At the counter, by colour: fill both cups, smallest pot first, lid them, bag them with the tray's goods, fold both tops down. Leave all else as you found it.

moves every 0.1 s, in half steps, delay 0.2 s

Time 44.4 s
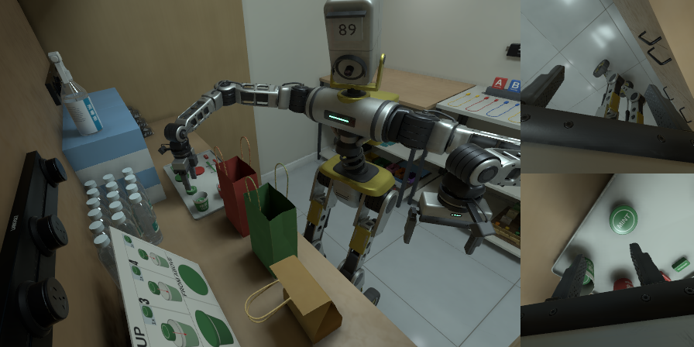C534 R416649460500600500519500598060e458583518 L587626348500600500405500532110e654592366

R494500509
hold
hold
R500530500
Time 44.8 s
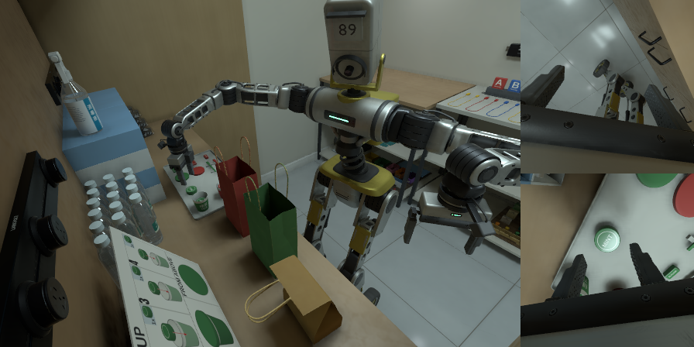C534 R414649464500600500523500597060e458584520 L587626348500600500405500532110e654592366

R500558500
R500570500
R500560498
R500536498
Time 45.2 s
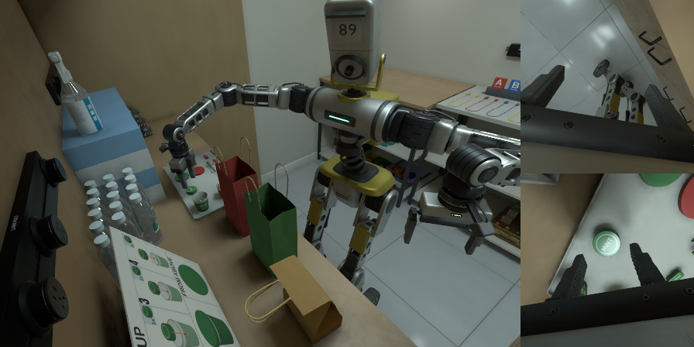C534 R414657464500600500523500597060e457587519 L587626348500600500405500532110e654592366

hold
R500500500500500502500
R500500500500500502479
hold
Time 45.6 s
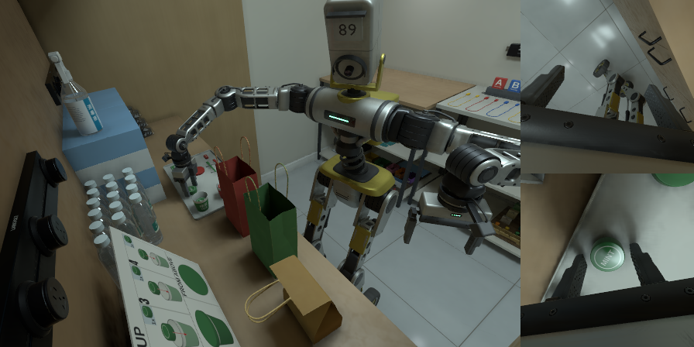C534 R414663463500600500523500597060e457589518 L587626348500600500405500532110e654592366

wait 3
R500500500500500500495
hold
hold
R500470500
R503442496500498500500
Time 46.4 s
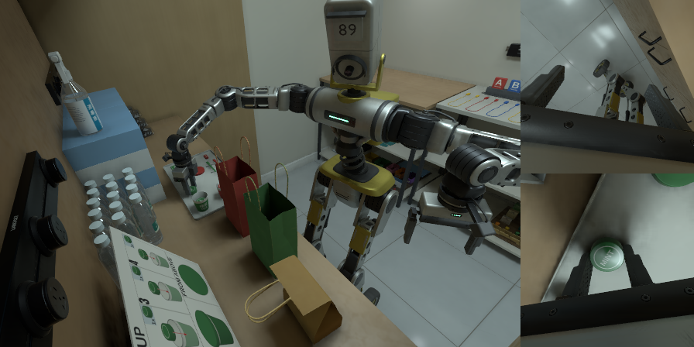C534 R414663463499600500523500597043e457589518 L587626348500600500405500532110e654592366

R511426484500496500500e502468500
R519430469502492498500e502466488
R531448448500482498500
R542472434500472500500
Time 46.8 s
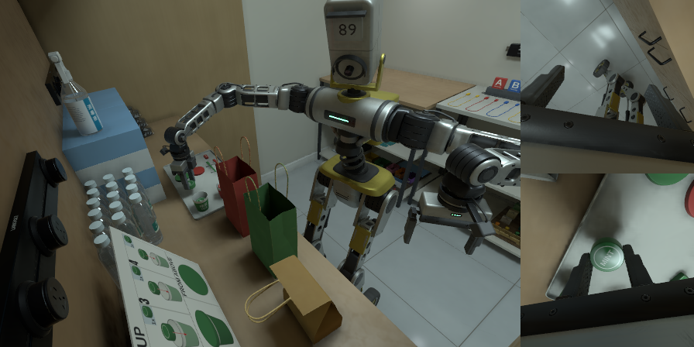C534 R415651461499600500521500598043e458583518 L587626348500600500405500532110e654592366

R549490423500466500500
R550498419500468500500
R542500430500474500500
R533500449500480500500
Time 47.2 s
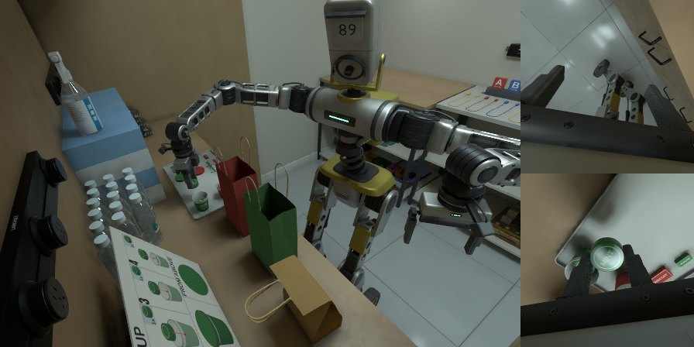C534 R424646447500600500500500600043e457582509 L587626348500600500405500532110e654592366

R519500473498488500500
hold
R500500498
hold
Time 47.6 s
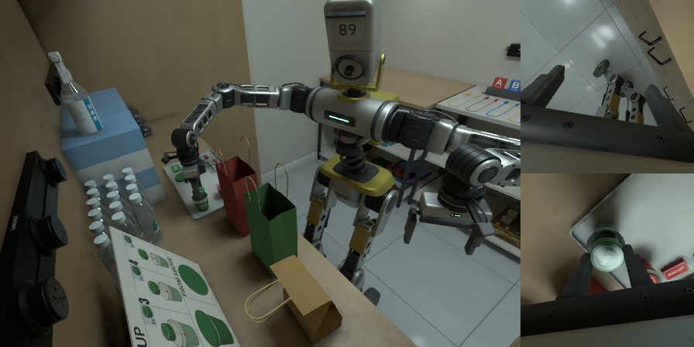C534 R430646438500600500488500599043e457582505 L587626348500600500405500532110e654592366

R500504500
R498518500
R498532502502500500510
R498526500
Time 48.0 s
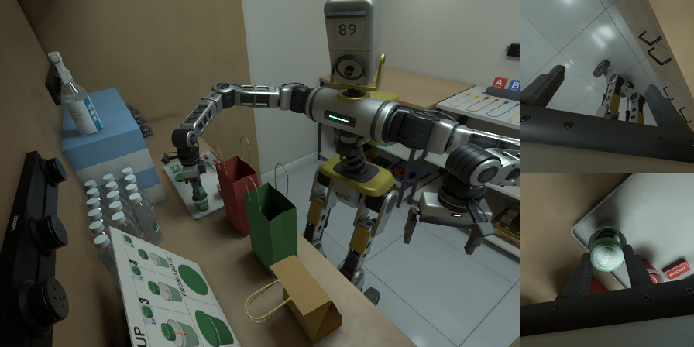C534 R430647437500600500488500599043e456582504 L587626348500600500405500532110e654592366

R500510500500500500500
R500500500
hold
hold
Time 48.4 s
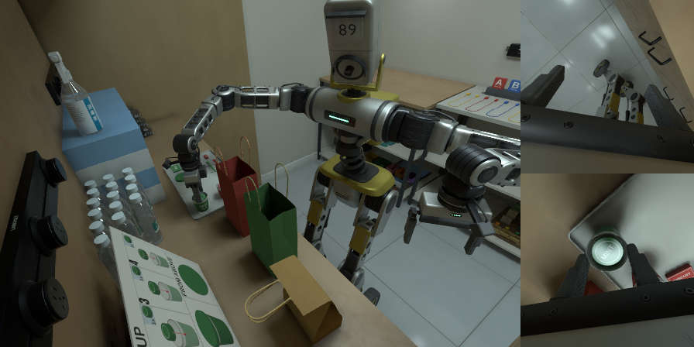C534 R430651438500600500488500599053e456584504 L587626348500600500405500532110e654592366

R489488516500498500503
R478478537500496500509e502488527
R464482559500494500500e503490541
R455496574500494500507e504500549
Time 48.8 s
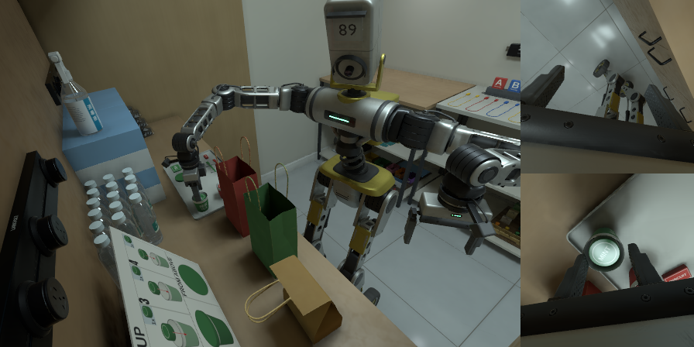C534 R428648441500600500487500599062e456582507 L587626348500600500405500532110e654592366

R450504583500494500500e504506549
R447504584500492500507
R450502583500492500500
R450502583500492500503
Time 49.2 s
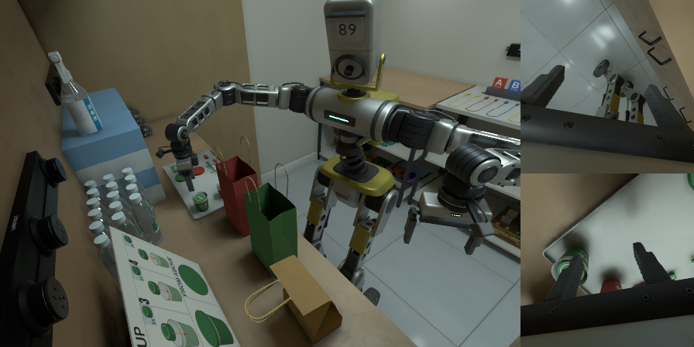C534 R417648458500600500482500598076e457583517 L587626348500600500405500532110e654592366

R450502583500492500500
R448502582500492500500
R450502581502492500500
R452504579502492500500
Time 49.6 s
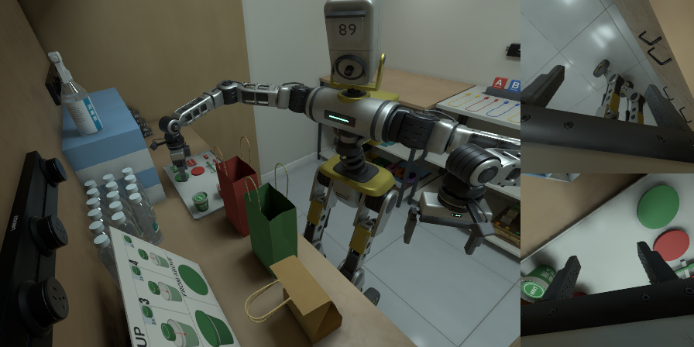C534 R406648475500600499476501597079e459585524 L587626348500600500405500532110e654592366

R461504564500494500500
R470502548500496500500
R484500526
hold
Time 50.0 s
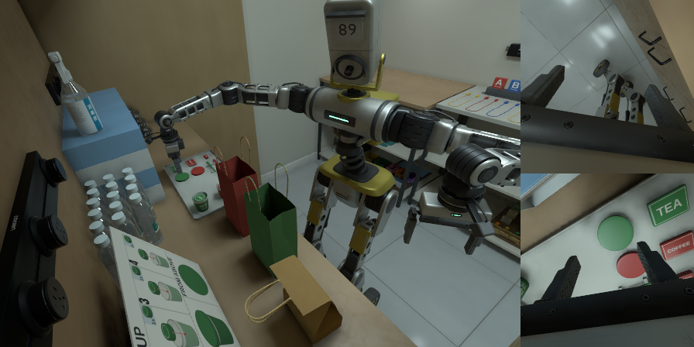C534 R398649489501600500471500596079e459587526 L587626348500600500405500532110e654592366

hold
hold
R500520500500500502500
R500542500
R500556500
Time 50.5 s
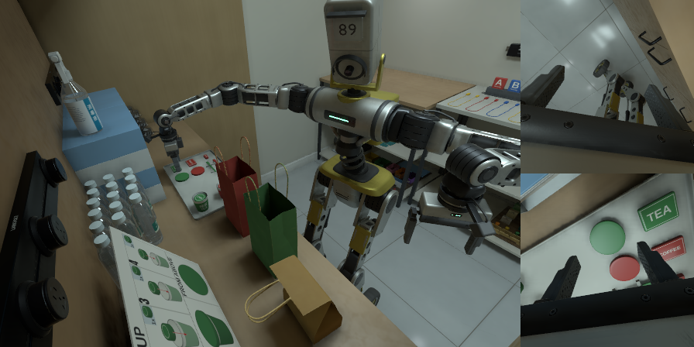C534 R397650490500600500471500596079e459587526 L587626348500600500405500532110e654592366

R500554500
R500550500e497512493
R500542500e497508493
R500524500
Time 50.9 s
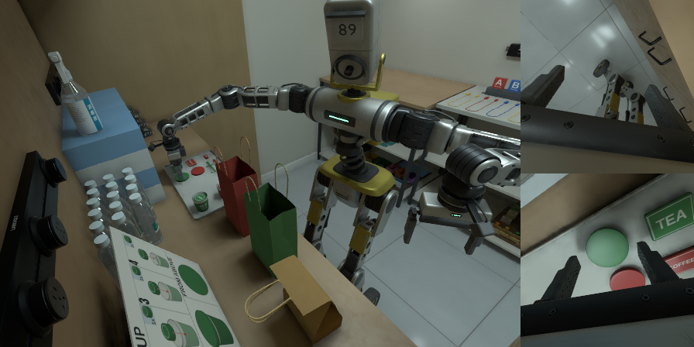C534 R397663490500600500471500596079e459591525 L587626348500600500405500532110e654591366

R500508500
hold
R500500500500500500479
hold
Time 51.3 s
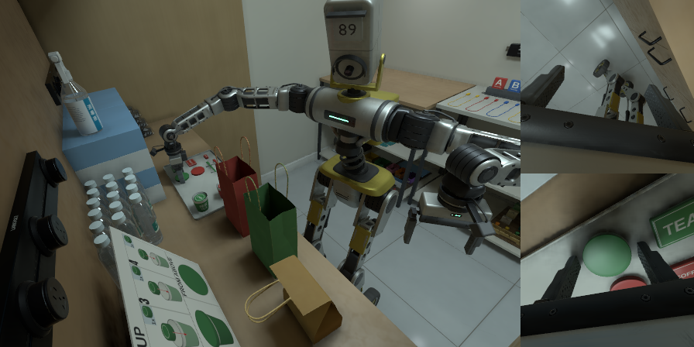C534 R397665490500600500471500596079e459592524 L587626348500600500405500532110e654592366

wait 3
R500500500500500500495
hold
hold
R500472500
R500442498
